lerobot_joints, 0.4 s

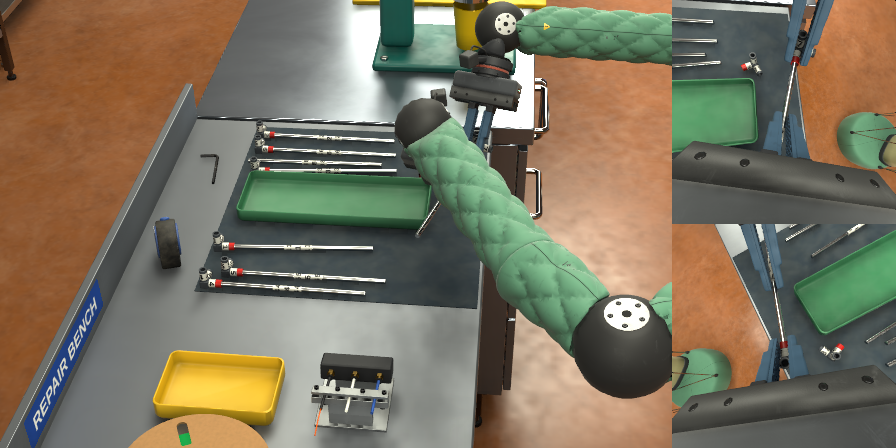R joints 77 -17 -67 41 -84 81 -66, 839 449 979, -30 55 -78, 88 48 0, 13. L joints 62 74 -60 94 -71 67 -49, 791 540 978, 28 -53 -80, -88 -48 1, 7. Torso joints 652. Camera -307 1536 1990, 66 -46 -60, -60 -80 -5
{"right_j1.pos": 77.1, "right_j2.pos": -16.8, "right_j3.pos": -66.5, "right_j4.pos": 41.5, "right_j5.pos": -84.0, "right_j6.pos": 80.5, "right_j7.pos": -65.7, "right_grip.pos": 11, "left_j1.pos": 62.2, "left_j2.pos": 74.5, "left_j3.pos": -60.5, "left_j4.pos": 93.9, "left_j5.pos": -70.6, "left_j6.pos": 67.3, "left_j7.pos": -49.1, "left_grip.pos": 6, "t1.pos": 651.9}

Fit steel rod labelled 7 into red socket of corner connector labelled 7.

{"right_j1.pos": 77.1, "right_j2.pos": -16.8, "right_j3.pos": -66.5, "right_j4.pos": 41.4, "right_j5.pos": -84.0, "right_j6.pos": 80.5, "right_j7.pos": -65.8, "right_grip.pos": 0, "left_j1.pos": 62.3, "left_j2.pos": 73.7, "left_j3.pos": -60.6, "left_j4.pos": 94.0, "left_j5.pos": -71.4, "left_j6.pos": 67.0, "left_j7.pos": -47.8, "left_grip.pos": 0, "t1.pos": 651.9}
